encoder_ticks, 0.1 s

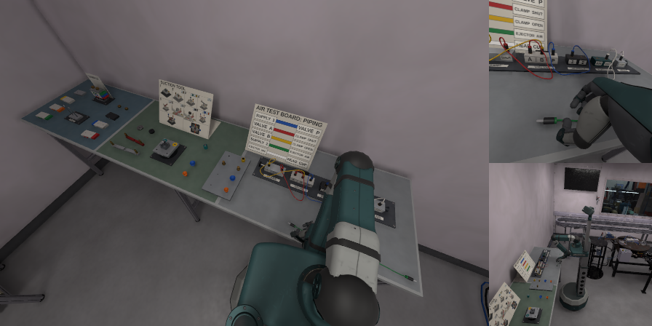R joints 4 83 143 -92 44, 328 16 899, 29 40 -87, 79 -62 -2, 13, tips 17 27 107, 17 67 108, 6 43 74. Torso joints 858. Base. Head 18 55. Camera 9 195 1800, 55 18 -82, 31 -95 0
2094,2993,3680,1004,2554,13,17,27,107,17,67,108,6,43,74,858,0,0,2048,2252,2672

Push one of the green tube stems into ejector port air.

2072,2994,3664,1019,2553,14,17,27,107,17,67,108,6,43,74,858,0,0,2048,2252,2672
